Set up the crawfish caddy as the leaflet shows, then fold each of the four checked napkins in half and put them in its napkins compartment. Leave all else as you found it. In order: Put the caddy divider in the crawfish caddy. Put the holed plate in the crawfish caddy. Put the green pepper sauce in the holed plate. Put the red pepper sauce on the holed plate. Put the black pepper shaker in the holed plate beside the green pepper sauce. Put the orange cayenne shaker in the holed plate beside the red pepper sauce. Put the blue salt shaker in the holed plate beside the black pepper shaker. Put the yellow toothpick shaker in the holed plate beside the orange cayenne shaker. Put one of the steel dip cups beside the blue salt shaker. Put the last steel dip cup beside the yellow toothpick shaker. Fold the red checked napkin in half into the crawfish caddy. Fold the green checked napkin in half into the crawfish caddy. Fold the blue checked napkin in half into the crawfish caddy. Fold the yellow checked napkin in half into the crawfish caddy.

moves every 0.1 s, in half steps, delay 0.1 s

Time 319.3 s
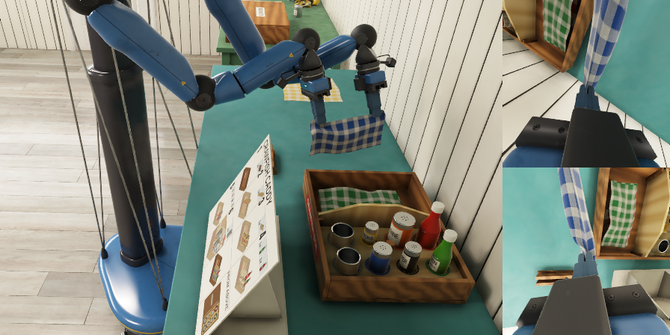C535 R555655525526595481525475407002e468629516 L599655537526591469476537590002e516638576

B502497487
hold
hold
hold
L501500497
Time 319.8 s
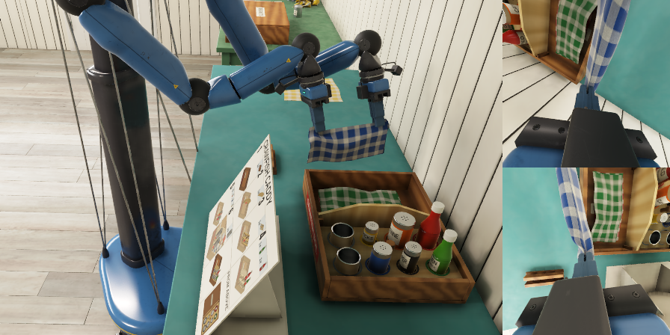C535 R553655517525595480520474405002e466629511 L598654526525591467481538591002e517638568

hold
hold
hold
hold
hold
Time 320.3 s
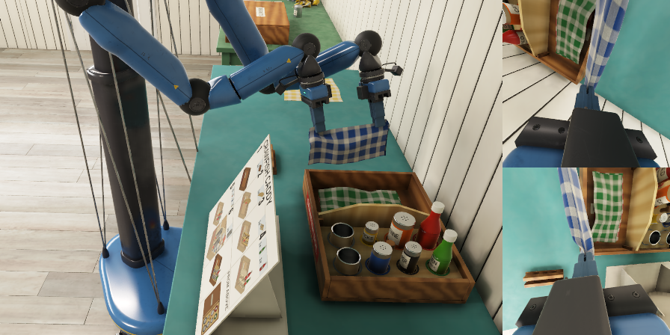C535 R553655516525595480520474405002e466629511 L598655526525591467481537591002e517638568

hold
hold
hold
hold
hold
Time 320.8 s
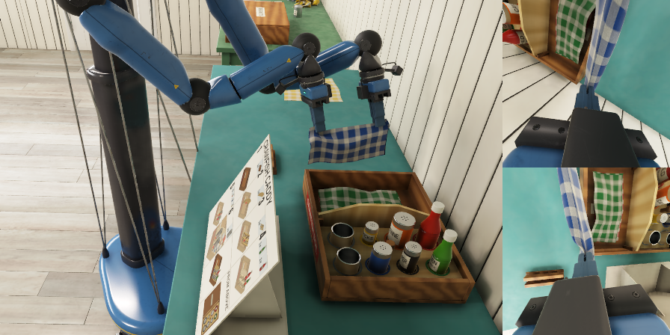C535 R553655517525595480520474405002e466629512 L598655526525591467481537591002e517638569

hold
hold
hold
hold
hold
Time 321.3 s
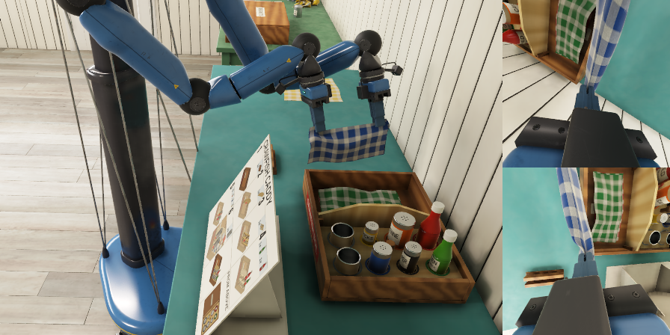C535 R553655517525595480520474405002e466629511 L598655526525591467481538591002e517638569

hold
hold
hold
R503498492500502500500 L503500489500502500500
R504498482497506499500 L506500477498506501500
